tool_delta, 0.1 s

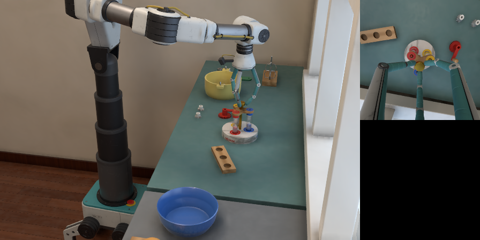R 227 782 1620, 0 100 1, 46 0 89, 27, tips 0 -20 199, 17 10 199, -17 9 199. Base. Camera 927, 0 47 88, 100 1 0

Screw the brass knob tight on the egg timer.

R500500500501500435503t500500500i501500500m499501500 B500500500
